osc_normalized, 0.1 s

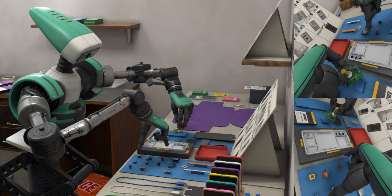R 503 -107 62, -9 1 -100, 71 70 -6, 70, tips 15 -12 123, 16 101 125, 6 43 74, -10 40 67, -21 39 59. L 555 87 81, 3 -7 -100, -70 71 -7, 3, tips 11 -37 124, 23 -54 125, 6 -57 126, -10 -43 56, -22 -41 51. Base. Camera 907 -1483 614, -29 92 -25, 96 29 -2

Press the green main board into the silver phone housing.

[0.000, 0.000, 0.000, 0.000, 0.000, 0.000, -0.46, 0.000, 0.000, 0.000, 0.000, 0.000, 0.000, 0.000, 0.000, 0.000, 0.000, 0.000, 0.000, 0.000, 0.000, 0.000, 0.039, -0.136, -0.002, 0.000, 0.000, 0.000, 1.00, 0.007, -0.001, -0.001, 0.000, 0.000, 0.000, 0.002, 0.008, -0.005, 0.000, 0.000, 0.000, 0.000, 0.000, 0.000, 0.000, 0.000, 0.000]
